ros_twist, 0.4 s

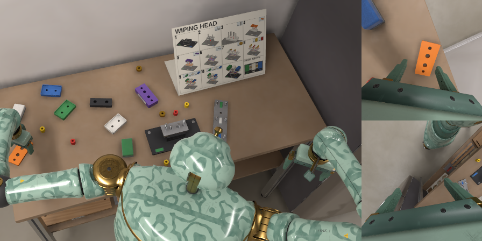R 299 -323 308, 0 0 -100, 0 100 0, 110. L 169 657 46, 1 0 -100, 7 100 0, 72. Base. Camera -357 3 1506, 50 7 -86, 30 -95 9

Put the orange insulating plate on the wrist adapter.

right_twist: {linear: {x: 0.000, y: 0.000, z: 0.000}, angular: {x: 0.00, y: 0.00, z: 0.00}}
right_gripper: {position: 0.110}
left_twist: {linear: {x: 0.000, y: 0.013, z: 0.001}, angular: {x: 0.00, y: 0.00, z: 0.00}}
left_gripper: {position: 0.072}
cmd_vel: {linear: {x: 0.000, y: 0.000}, angular: {z: 0.000}}
